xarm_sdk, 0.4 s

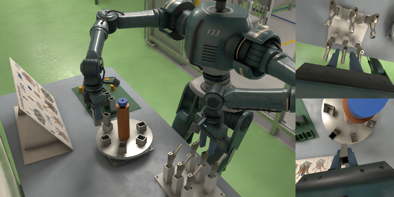R 541 -106 169, 0 0 -100, 12 99 -1, 19. L 327 275 168, 1 0 -100, -11 -99 0, 33. Base. Camera 945 751 895, -50 -65 -57, -80 60 1
right.set_servo_cartesian([540.9, -105.6, 168.9, -179.7, -0.2, 173.2])
right.set_gripper_position(150)
left.set_servo_cartesian([326.9, 274.7, 168.1, -179.8, -0.5, -6.1])
left.set_gripper_position(253)
base.move(0.0, 0.0, 0.0)

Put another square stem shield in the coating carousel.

right.set_servo_cartesian([535.6, -61.0, 149.3, -179.9, 0.0, 173.3])
right.set_gripper_position(3)
left.set_servo_cartesian([326.5, 274.4, 167.9, -179.8, -0.5, -6.1])
base.move(-0.2, 0.0, 0.0)
